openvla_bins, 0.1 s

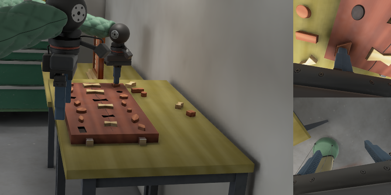R -184 17 1077, -8 96 28, 5 29 -96, 110. L -132 -73 2132, -8 96 28, -93 3 -37, 0. Base. Camera 568, 8 -96 -28

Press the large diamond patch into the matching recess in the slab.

128 128 128 128 128 128 255 129 124 129 129 124 126 1 128 128 128
